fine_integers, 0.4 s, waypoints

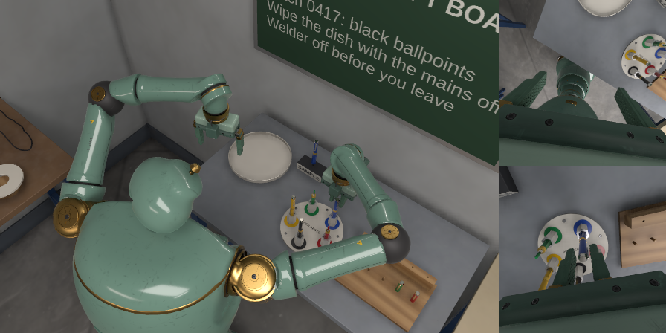R 480 -352 998, -1 0 -100, -33 -94 0, 24. L 412 -1 1201, 0 0 -100, 0 -100 0, 110. Base. Camera -318 -401 2166, 56 24 -79, 36 -93 -3
47967,-35239,99756,30955,-5239,-90,2353,41203,-124,120067,-31414,-4,15,11000,0,0,0

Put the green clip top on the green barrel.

47932,-35431,101934,31127,-4573,-39,2353,41200,-118,120065,-31416,-4,7,11000,-9,2,-1
